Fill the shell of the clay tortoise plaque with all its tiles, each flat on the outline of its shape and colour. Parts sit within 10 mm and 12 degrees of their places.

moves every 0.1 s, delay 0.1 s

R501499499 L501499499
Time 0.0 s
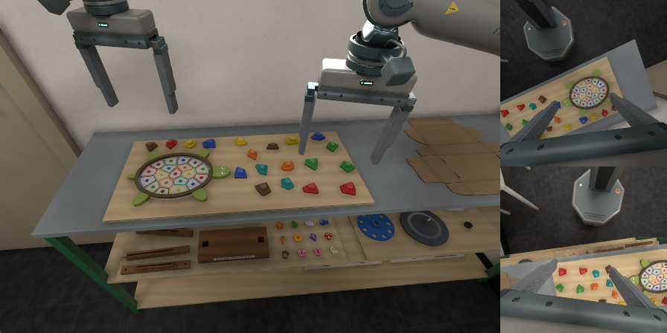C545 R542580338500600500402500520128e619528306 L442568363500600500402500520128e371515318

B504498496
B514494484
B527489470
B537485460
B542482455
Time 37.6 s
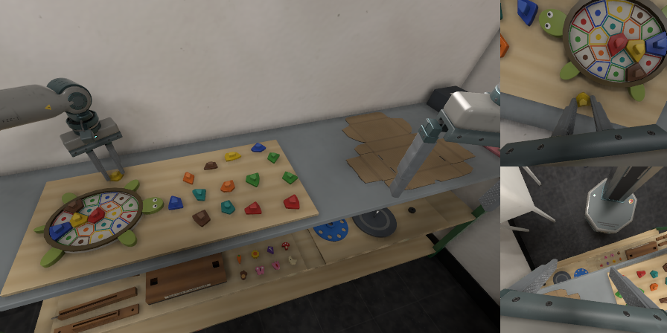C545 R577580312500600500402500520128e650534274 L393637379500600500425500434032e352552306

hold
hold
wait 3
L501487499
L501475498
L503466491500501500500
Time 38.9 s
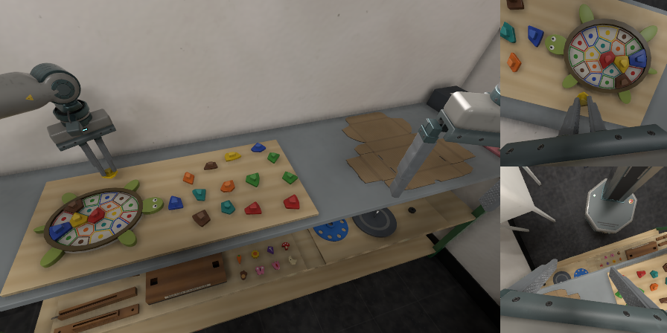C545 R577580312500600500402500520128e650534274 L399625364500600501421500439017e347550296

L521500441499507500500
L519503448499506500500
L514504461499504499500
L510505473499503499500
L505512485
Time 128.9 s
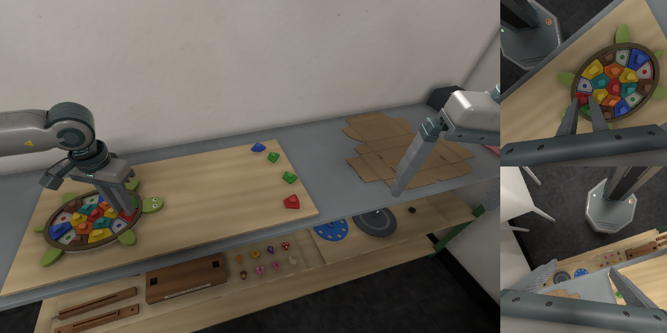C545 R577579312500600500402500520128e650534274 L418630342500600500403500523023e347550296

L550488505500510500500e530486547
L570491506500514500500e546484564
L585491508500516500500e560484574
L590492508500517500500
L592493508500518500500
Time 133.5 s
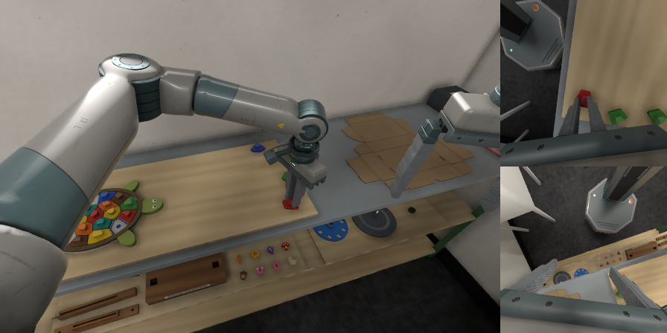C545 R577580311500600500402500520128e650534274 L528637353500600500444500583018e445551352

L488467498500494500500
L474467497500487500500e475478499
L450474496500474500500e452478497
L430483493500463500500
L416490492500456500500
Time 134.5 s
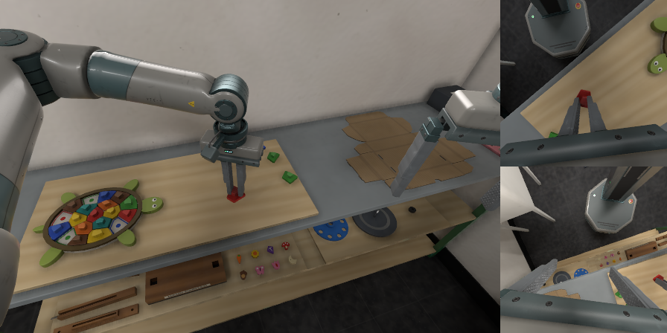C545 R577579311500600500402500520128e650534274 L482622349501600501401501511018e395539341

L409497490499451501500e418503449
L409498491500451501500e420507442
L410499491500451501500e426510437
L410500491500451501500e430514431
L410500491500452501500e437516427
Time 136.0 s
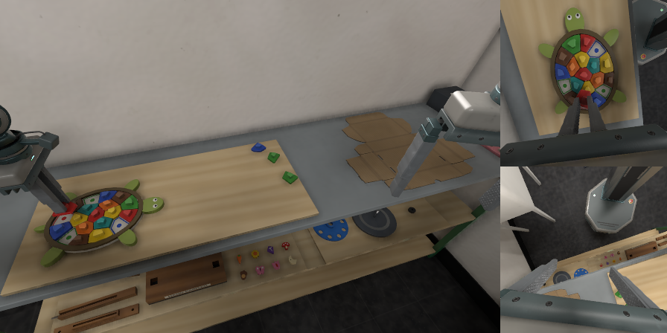C545 R578580312500600500402500520128e650534274 L377626340501600500530500405018e336555265

L492519499
L498517499
L500510499
hold
hold
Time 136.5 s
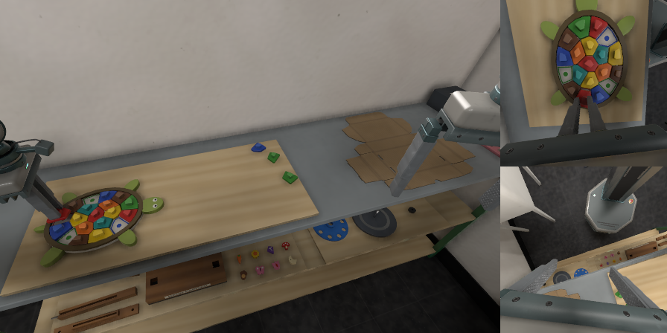C545 R578580312500600500402500520128e650534274 L373631340500600500536500407018e335555264

hold
hold
hold
L501498499
L502498500
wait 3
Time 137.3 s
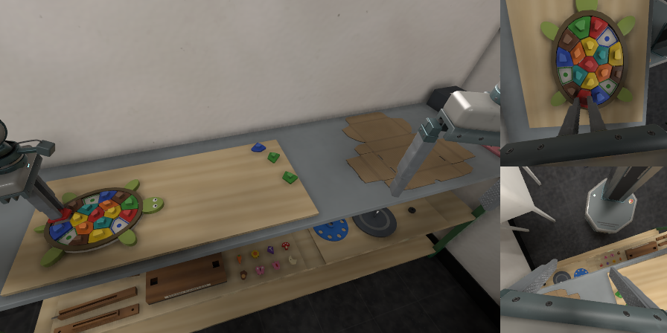C545 R578580312500600500402500520128e650534274 L374631340500600500536500407018e336555264

hold
L501500498
L501502498
L501504498500499500500
L501505499
L501506499
L500506499
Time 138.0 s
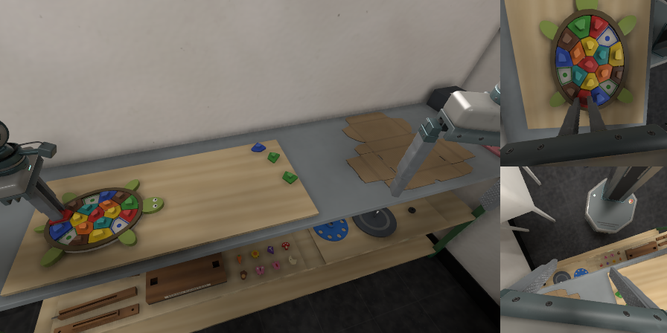C545 R578580312500600500402500520128e650534274 L374633340500600500537500407018e336555265

L500504499
hold
L501500499501500500510
L501499499500500500507
hold
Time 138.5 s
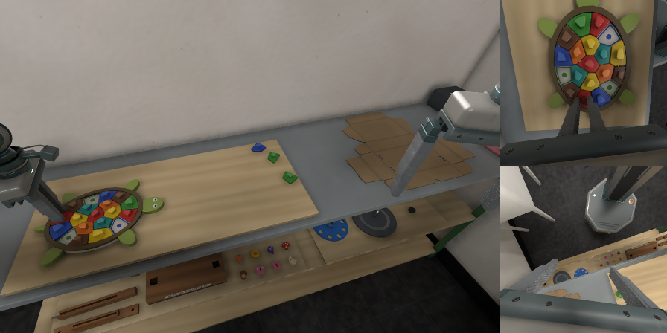C545 R578580312500600500402500520128e650534274 L374635340500600500537500407027e336555264

hold
hold
hold
L500487499e501502499
L502477500e500502500
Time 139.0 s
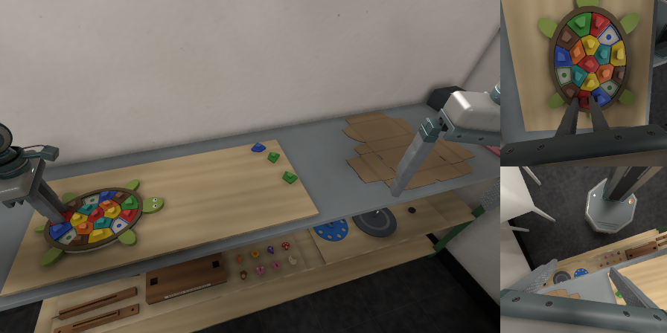C545 R578580312500600500402500520128e650534274 L374634340500600500537499407025e336555265

L510476505501501500500
L522482511500502500508
L542489522500504500500
L560491532500506500500
L572493538500507500500
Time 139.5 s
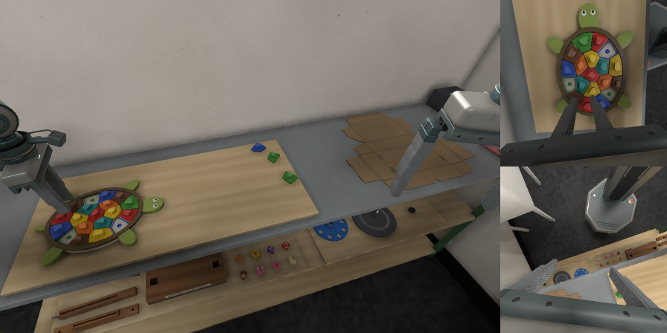C545 R578580312500600500402500520128e650534274 L388627348500600500532500405033e338553276

L576493541500507500500e533480580
L577494541500506500500e539479580
L577493541501506500500e545480577
L577495541501507500500e551483574
L577495541501507500500
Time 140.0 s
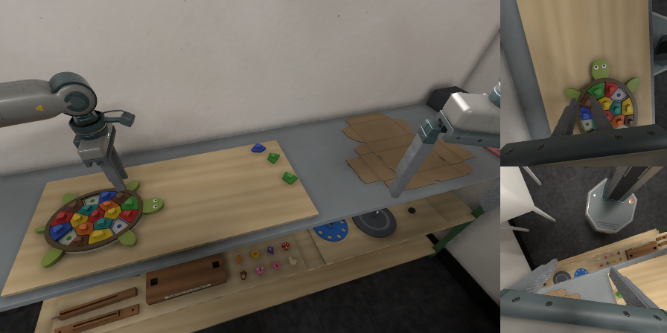C545 R577580312500600500402500520128e650534274 L417625364499600500524500403033e354545308

L577496542501507499500
L577497541500507499500
L577498541500507499500
L577499541501507499500
L577500541501507500500e574497547
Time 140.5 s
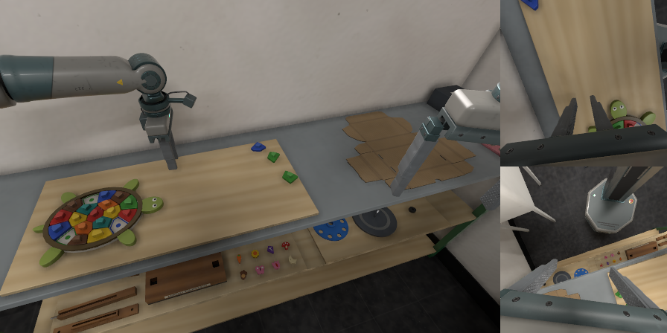C545 R577579312500600500402500520128e650534274 L449624381500600499514499401033e380541333

L577500542501507500500
L576501542501507500500
L576502542501507499500
L576503542501506499500
L575504541502506499500
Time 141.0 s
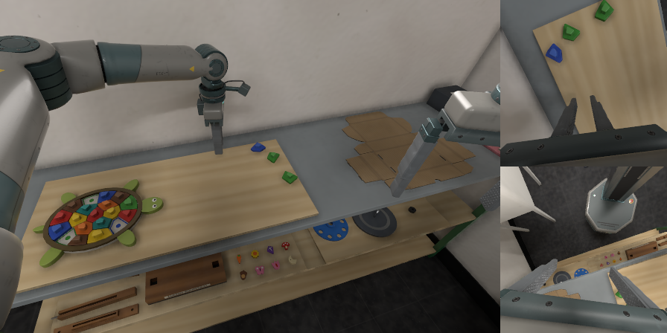C545 R577580311500600500402500520128e650534274 L481625399500600499504499400033e414543349

L568506538502506500500
L559509533502506500500
L544513525
L529516517501503499500
L514512509
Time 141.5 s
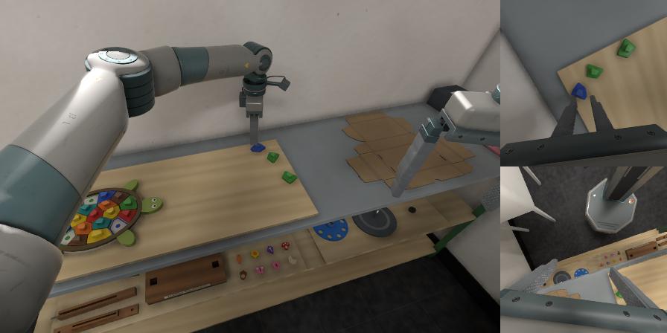C545 R577580311500600500402500520128e649534274 L504630412500600499497499400033e444550352

L504506504
hold
L498499500501500500500
hold
hold
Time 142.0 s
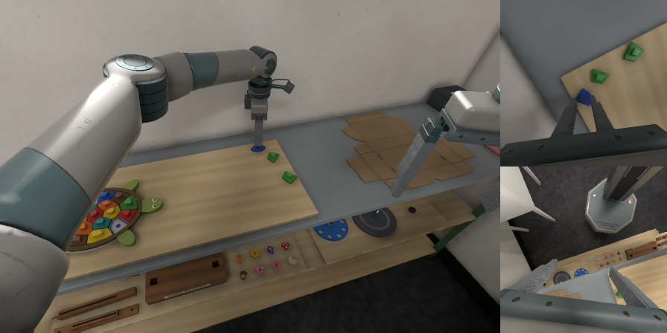C545 R577580311500600500402500520128e650534274 L506631413500600500496500400033e447551352

hold
hold
L497499499
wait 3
L499506499
L499512498
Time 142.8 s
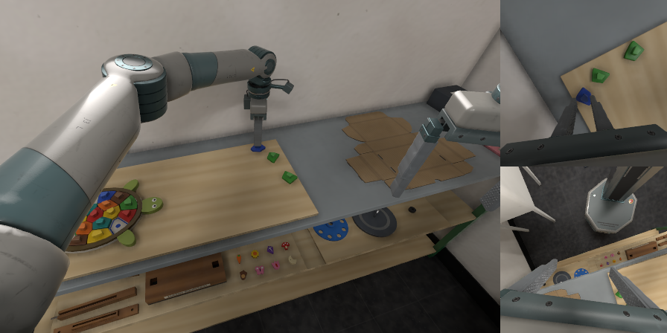C545 R577580311500600500402500520128e650534274 L505632414500600500496500400033e447552352

L499514498
L499511499
L499506499
L499503499
hold
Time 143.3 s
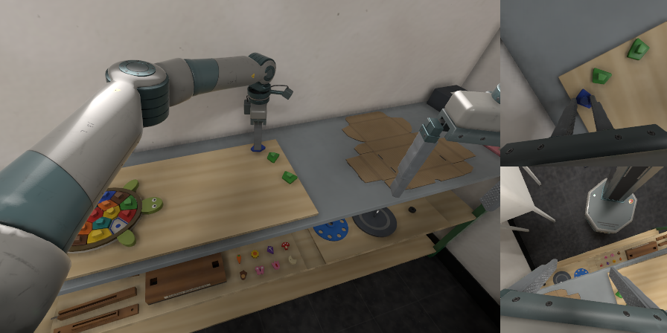C545 R577580311500600500402500520128e650534273 L505636413500600500496500400033e447554352

L498500499500500500467
hold
hold
hold
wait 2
L499487498
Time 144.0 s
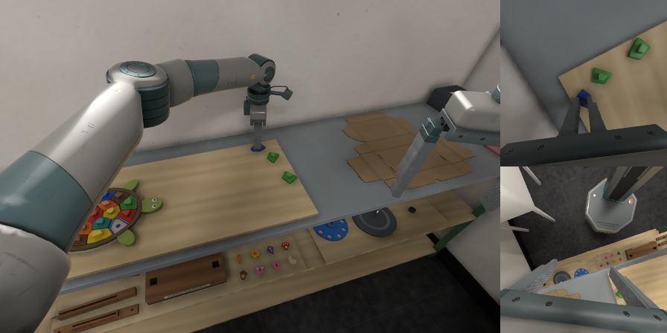C545 R577580311500600500402500520128e650534274 L505637413500600500496500400017e447554352

L498476497
L491466492500504500500
L481466483500508500500
L465473470500516500500
L451482458500522500500e429481494
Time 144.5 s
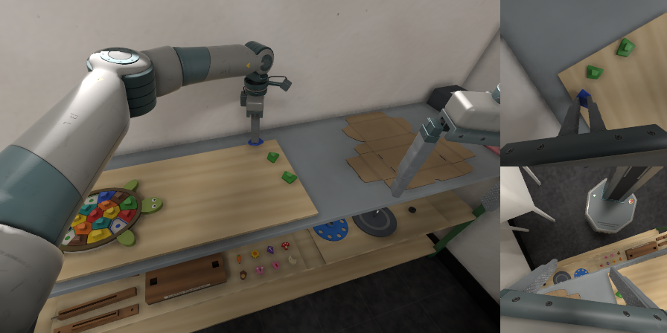C545 R577580311500600500402500520128e649534273 L500626409500600501488501401017e436547352

L441489449499527500500e419485488
L436492444498529500500e417488482
L434494442498530500500e419492477
L433495441498531500500
L433496441498531500500
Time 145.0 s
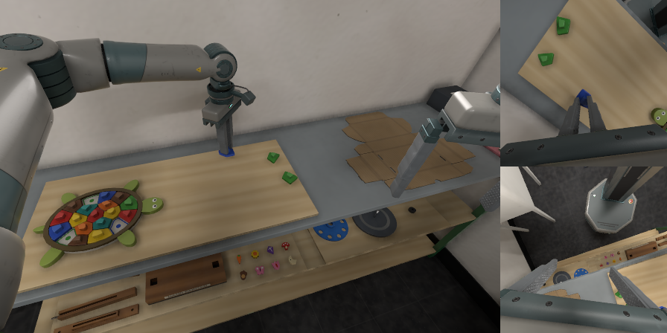C545 R577580311500600500402500520128e650534274 L475622387500600501449501414017e402541345

L433497441499531500500
L433498441499531500500
L433499441499531501500e431504453
L433501441499531501500e434504448
L433502441499532501500e437507443
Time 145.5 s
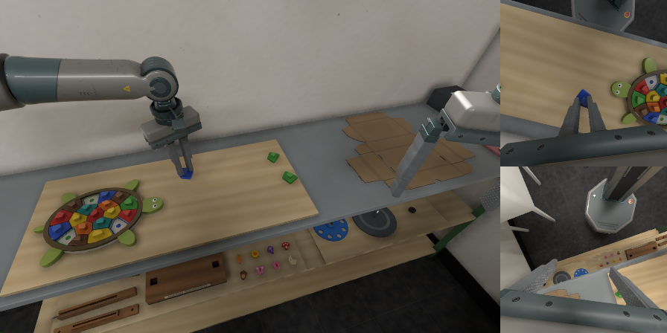C545 R577580311500600500402500520128e650534274 L447622364501600501417501444017e371542326

L433503441499532501500e441509438
L433504441499531501500
L438505446499529501500
L445506451499526501500
L458507462499520501500
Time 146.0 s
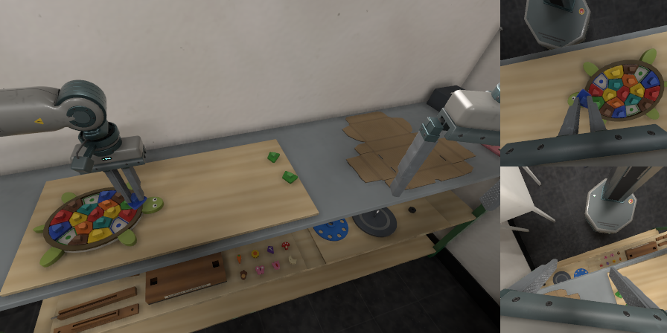C545 R577579312500600500402500520128e650534274 L421623341501600501401501484017e348547298

L471508473499514501500
L483513484499508501500
L492521493
L497519497
L500512498
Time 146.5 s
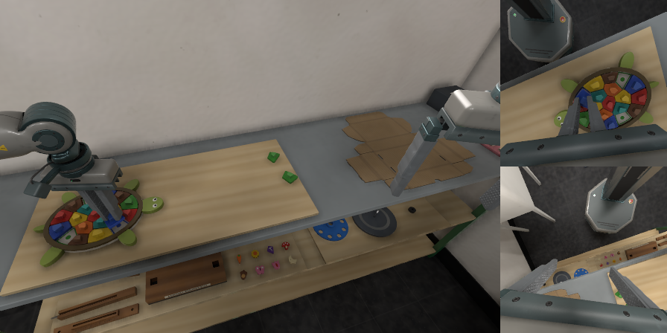C545 R578579312500600500402500520128e650534274 L413630334500600500400500497017e343551289

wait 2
L500499499
hold
L500500500
L501502499
L501504499
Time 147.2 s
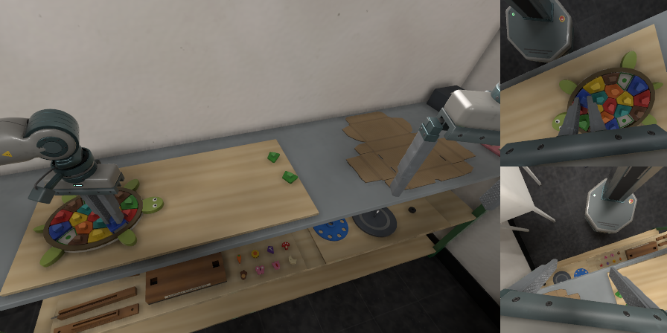C545 R577579312500600500402500520128e650534274 L413631334500600500400500497017e343551289

L501505499
L500506499
L500506499
L500506499
hold
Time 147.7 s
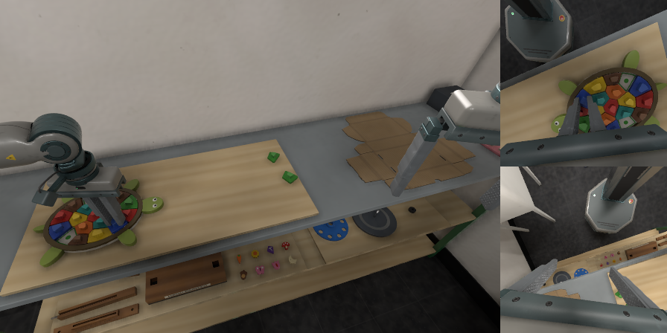C545 R577579312500600500402500520128e650534274 L413634334500600500400500497017e343552289

L500501499500500500510
L500500499500500500508
hold
hold
hold
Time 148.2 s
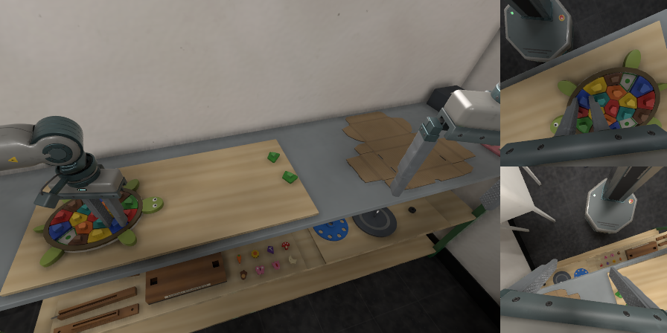C545 R577579312500600500402500520128e650534274 L413635334500600500400500497025e343552289

hold
hold
hold
L502499499
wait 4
L501487499
L502477500
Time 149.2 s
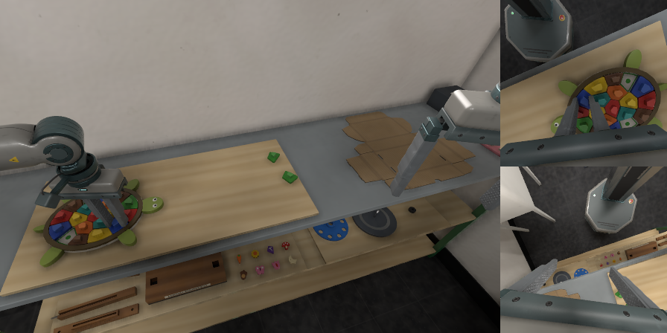C545 R577579312500600500402500520128e650534274 L414634334500600500400500497025e343552289

L511475503500501500500
L524481508500503500507e512489526
L545488516500506500500e529485552
L564491524500508500500e543482570
L578492528500509500500e558483581
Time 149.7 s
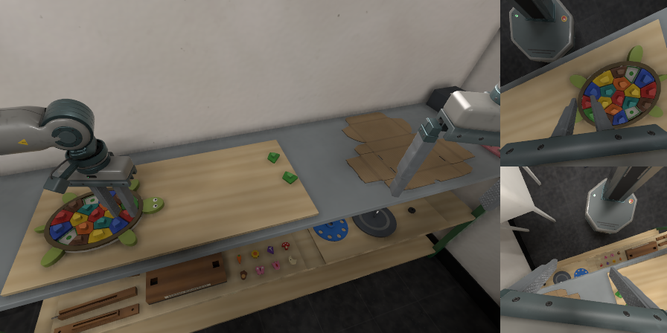C545 R578580312500600500402500520128e650534274 L426627339500600500400500503032e351548303

L583493529500509500500e565485579
L584493529500509499500e570486572
L584494528501509499500
L583495529501510499500
L584496529501510499500
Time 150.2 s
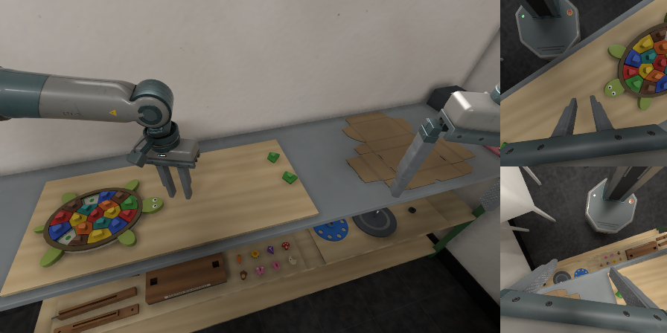C545 R577580312500600500402500520128e650534274 L460624352499600500401499516032e379542333

L584498530500510499500
L584499530500509499500e582498538
L583501530501509499500
L583501530501509499500
L583503530501510499500
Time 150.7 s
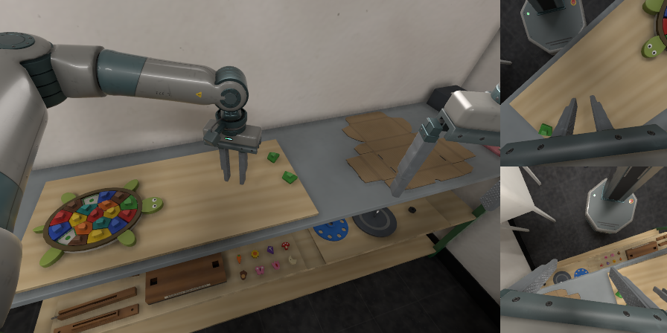C545 R577580311500600500402500520128e650534274 L495625364500600499404500529032e413541348

L581504530501510499500
L574507528501509499500
L565510524501508499500
L548515518
L531517513502504499500
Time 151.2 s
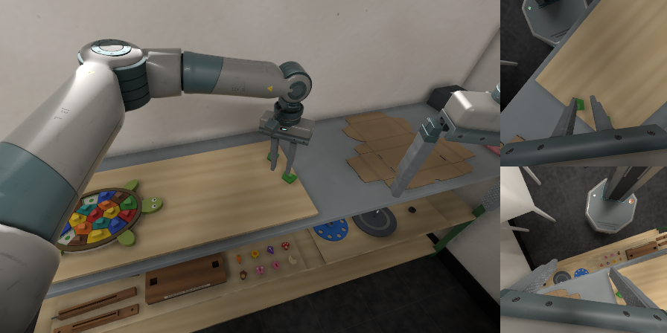C545 R577580311500600500402500520128e649534274 L526628375500600499409500541032e445547352

L515513507
L505507504
L500502501501500500500
L499500500
hold
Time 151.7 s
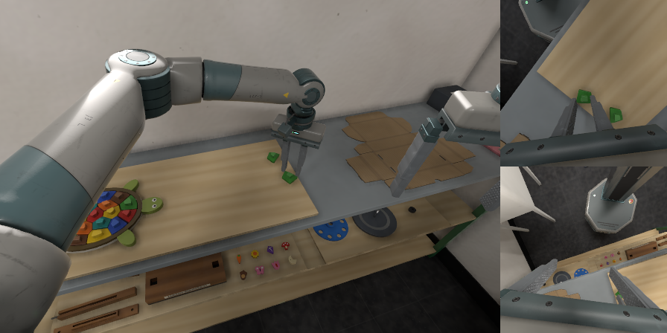C545 R577579311500600500402500520128e650534274 L530632377500600500409500542032e450549352

hold
L499505500
L499511500
L499514499
L499511499
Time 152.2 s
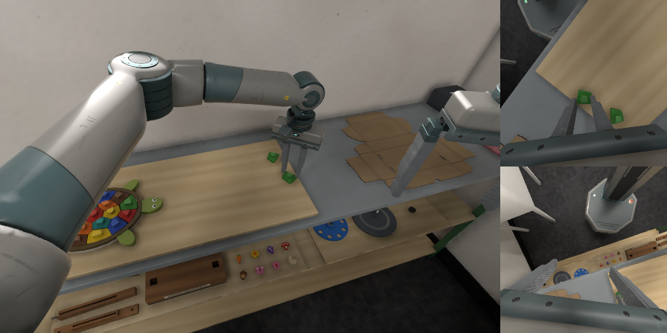C545 R577580311500600500402500520128e650534274 L530635377500600500409500542032e450551352

L499506499
hold
hold
L498500500500500500467
hold
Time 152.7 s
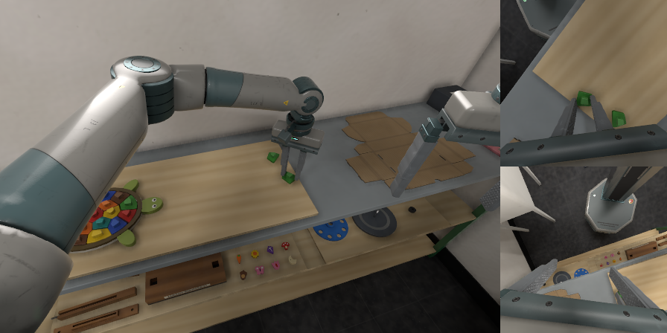C545 R577580311500600500402500520128e649534274 L530637377500600500409500542027e450552352

hold
L499499499
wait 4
L498499499
hold
hold
L498488499
L496476499
L487467497500498499500e486477500
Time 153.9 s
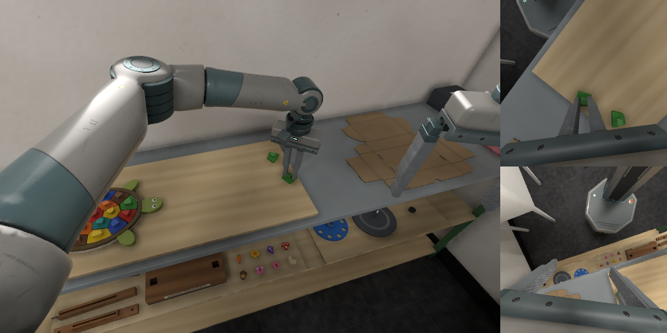C545 R577580311500600500402500520128e649534274 L529635377499600500409499542017e449550352

L473466495500494499500e474477501
L449474491500489500500
L428482488499485500500
L414489486499482500500
L408492485499481500500
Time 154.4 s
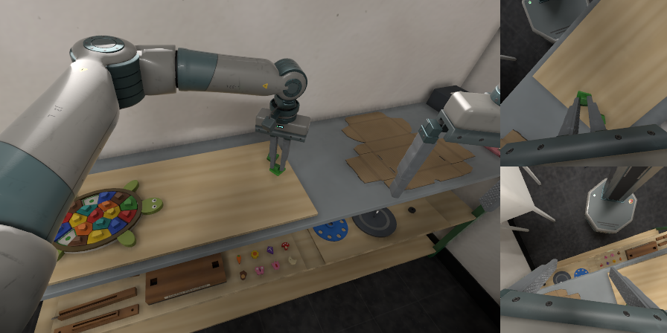C545 R577580311500600500402500520128e649534274 L512625375500600501405500530017e427543351

L407494484499480500500e414495479
L407495484499480501500e416495473
L407496483499480501500e418497467
L407497483499480501500e419500461
L407497484499480500500e421503455
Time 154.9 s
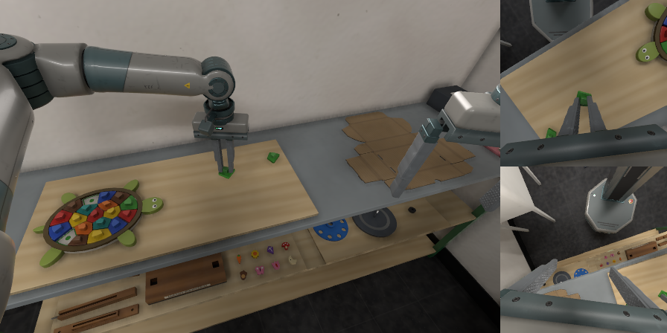C545 R577580311500600500402500520128e650534274 L474622369500600501400500502017e391540339

L407499484499480500500e425505450
L407500484500480501500e429506445
L407500484500480501500e436507442
L408501484500480501500
L408502484499480501500
